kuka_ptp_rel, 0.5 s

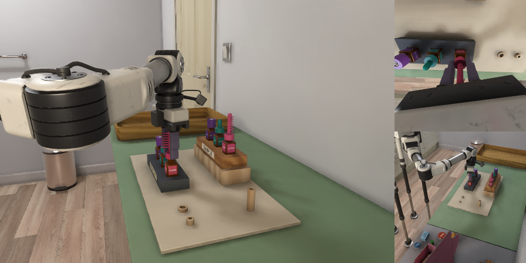R joints 34 87 -84 112 -91 97 -133, 666 172 99, 0 0 -100, 52 -85 0, 26. Torso joints 635. Base. Camera 705 -551 355, 4 96 -27, 100 -4 0

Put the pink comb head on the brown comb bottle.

PTP_REL {A1 -0.04, A2 0.38, A3 0.22, A4 0.12, A5 0.25, A6 0.10, A7 60.02}
GRIP(21.0)
SET_torso({t1 -2.4})
